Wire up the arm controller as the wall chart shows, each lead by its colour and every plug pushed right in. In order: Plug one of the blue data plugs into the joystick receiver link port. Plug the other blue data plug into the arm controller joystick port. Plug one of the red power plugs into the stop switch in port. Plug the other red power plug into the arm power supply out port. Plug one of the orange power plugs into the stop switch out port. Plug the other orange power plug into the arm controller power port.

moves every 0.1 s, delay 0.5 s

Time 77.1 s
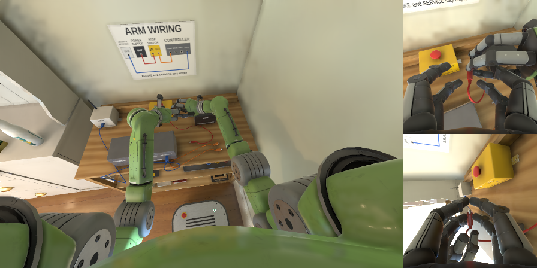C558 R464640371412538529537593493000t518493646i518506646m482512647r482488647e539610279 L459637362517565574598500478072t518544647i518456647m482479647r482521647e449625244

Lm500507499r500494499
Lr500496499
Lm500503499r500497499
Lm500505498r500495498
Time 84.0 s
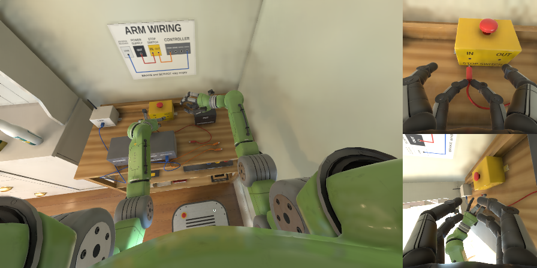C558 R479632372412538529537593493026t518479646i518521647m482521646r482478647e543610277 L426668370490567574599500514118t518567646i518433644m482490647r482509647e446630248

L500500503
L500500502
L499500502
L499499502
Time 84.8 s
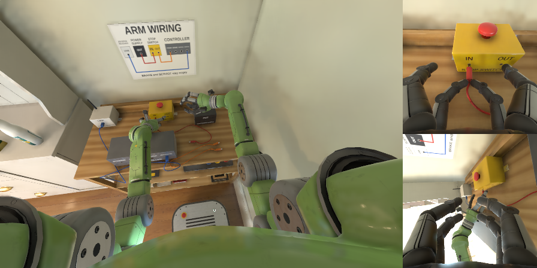C558 R479632372412538529537593493026t518479646i518521647m482521646r482478647e543610277 L426670375492560580599500510118t518567646i518433644m482490647r482509647e446632249

L499500504
L498499504
L499498505t500505500i500496500m500501500r500499500
L499497505t500505499m500502500r500499499
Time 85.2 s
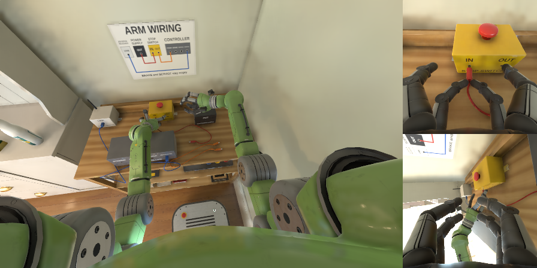C558 R479632372412538529537593493026t518479646i518521647m482521646r482478647e543610277 L426670376492560580599500510118t518567646i518433644m482491647r482508647e446632250

L500496506t500505499i500496500m500503500
L500496506t500506498i500496499m500504500
L500497506t500505499i500496499m500504500
L500498507t500504499i500496499m500502500
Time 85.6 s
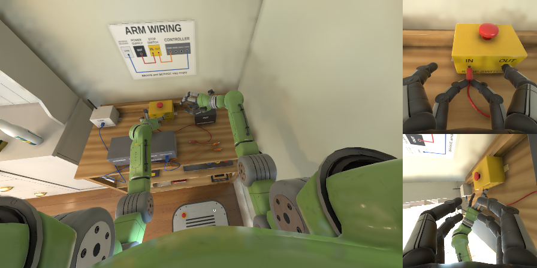C558 R479632372412538529537593493026t518479646i518521647m482521646r482478647e543610278 L425671377492560579599500510118t518567646i518433644m482491647r482509647e445632252

L499498508
L499497509
L499496509
L500495510t500504499i500497500r500497500
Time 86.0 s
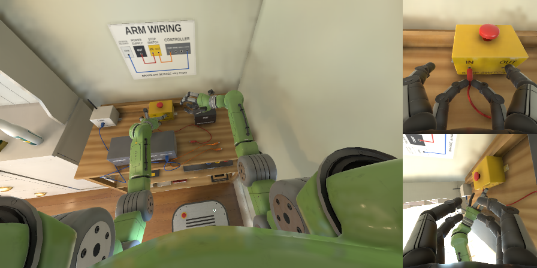C558 R479632373412538529537593493026t518479646i518521647m482521646r482478647e543610278 L425671378492561579599500510126t518573645i518428644m482492647r482510647e445632253

hold
L500499506t500504498i500496499
L501499503t500505498i500495498
L501499499i500495498
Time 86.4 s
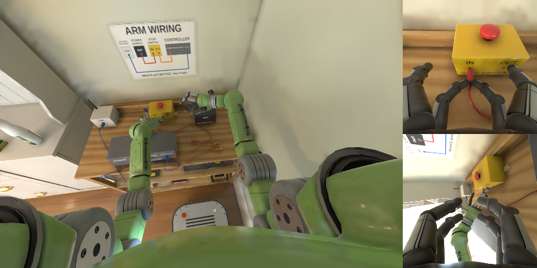C558 R479632373412538529537593493026t518479646i518521647m482521646r482478647e543610279 L425671379492561579599500510126t518577644i518424643m482493646r482511647e445631254

L501500496i500496498
L502500494
L502500494t500504498i500497499
L501499496
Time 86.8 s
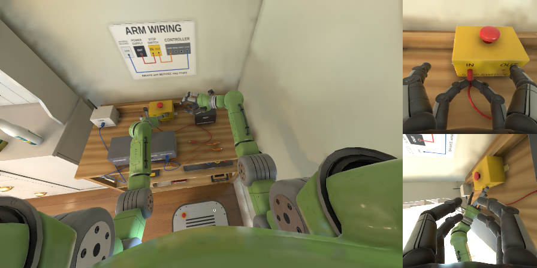C558 R479632373412538529537593493026t518479646i518521647m482521646r482478647e543610279 L425670380492561579599500510126t518581643i518421643m482492646r482511647e445631255

Lt500505498i500498499m500503499r500499500
Lt500504498i500497499
R502497500501500499500t500499500i500501500m500501500 Lt500484507i500515506
R509485506504502495500 Lt500474508i500521507r500498499
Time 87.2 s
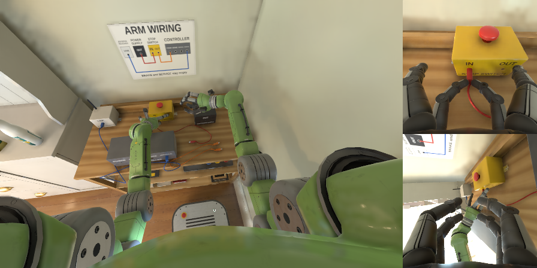C558 R479632372412538529537593492026t518479646i518521647m482521646r482478647e543610277 L425670377492560579599500510126t518586641i518416641m482491647r482510647e445632251

R518471513508504490500 L500498498t500474506i500524506
R531463516511504485500 L501490494t500482501i500516502
R543462516512504482500 L502480490t500486500i500513500
R554471510512505480500e504488504 L502473487t500485500i500512500e502500491
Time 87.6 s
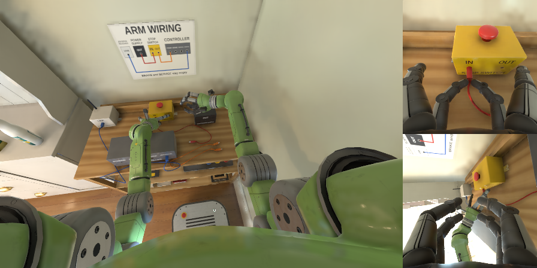C558 R479632372412538529537593493026t518479646i518521647m482521646r482478647e543610277 L425670377492560580599500510126t518591639i518414640m482491648r482510647e446632251

R561482504512505479500 L503471488499501501500t500484500i500512500
R565492499511504478500 L507474503494505507500t500483500i500512500
R565497498510503478500 L513477521489509513500t500487500i500512500
R564501498509502477500 L524487527485514517500t500488500i500512500
